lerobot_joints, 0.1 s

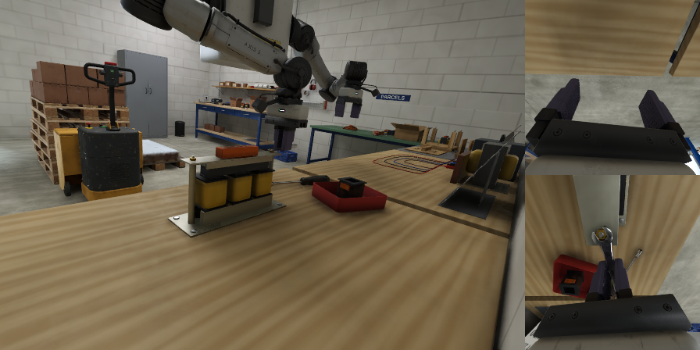R joints 74 36 -104 106 70 -72 -34, 451 -137 145, 0 0 -100, -94 -34 0, 11. L joints -25 58 13 144 60 -104 39, 249 374 228, 0 0 -100, 0 -100 0, 94. Torso joints 528. Base. Camera 962 -583 252, -77 58 -27, 58 81 10
{"right_j1.pos": 73.7, "right_j2.pos": 35.6, "right_j3.pos": -103.7, "right_j4.pos": 106.3, "right_j5.pos": 70.1, "right_j6.pos": -72.3, "right_j7.pos": -34.5, "right_grip.pos": 12, "left_j1.pos": -25.3, "left_j2.pos": 57.9, "left_j3.pos": 12.5, "left_j4.pos": 143.8, "left_j5.pos": 60.0, "left_j6.pos": -103.8, "left_j7.pos": 39.3, "left_grip.pos": 100, "t1.pos": 528.0, "forward.pos": 0.0, "left.pos": 0.0, "turn_left.pos": 0.0}

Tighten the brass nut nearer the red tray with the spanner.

{"right_j1.pos": 72.7, "right_j2.pos": 34.8, "right_j3.pos": -101.8, "right_j4.pos": 104.1, "right_j5.pos": 70.5, "right_j6.pos": -73.2, "right_j7.pos": -25.3, "right_grip.pos": 0, "left_j1.pos": -25.2, "left_j2.pos": 57.9, "left_j3.pos": 12.4, "left_j4.pos": 143.7, "left_j5.pos": 60.0, "left_j6.pos": -103.8, "left_j7.pos": 39.4, "left_grip.pos": 100, "t1.pos": 528.0, "forward.pos": 0.0, "left.pos": 0.0, "turn_left.pos": 0.0}
